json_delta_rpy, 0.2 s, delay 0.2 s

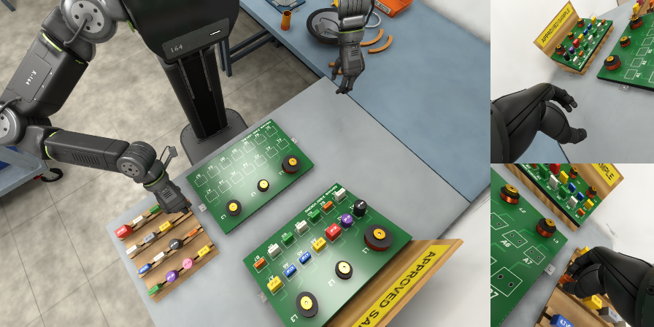R 456 -247 45, 0 0 -100, 99 15 0, 5, tips 12 31 105, 20 48 106, 5 49 105, -8 33 51, -18 33 46. L 382 326 153, 0 0 -100, -97 25 0, 39, tips 12 -14 105, 20 -65 106, 5 -65 105, -8 -33 56, -18 -32 50. Base. Camera 658 -136 702, -32 15 -94, 48 88 -2

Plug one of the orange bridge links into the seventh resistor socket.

{"right": {"position": {"x": -13.2, "y": 17.9, "z": -0.5}, "grip": 0.00, "ring": {"ring_x": 0.1, "ring_y": 0.8, "ring_z": -1.6}, "little": {"little_x": -0.4, "little_y": 1.1, "little_z": -0.6}}}
